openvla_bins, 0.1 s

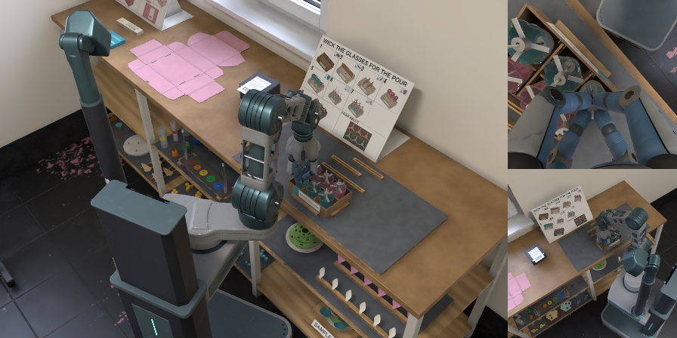R 155 14 1824, 4 71 70, -66 -51 55, 10, tips 0 -14 157, 15 0 157, 0 15 158, -14 0 157. Base. Camera 1385, -4 -71 -70

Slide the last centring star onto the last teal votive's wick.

128 126 126 128 128 128 27 128 127 128 129 128 128 128 130 128 126 128 128 128 128 128
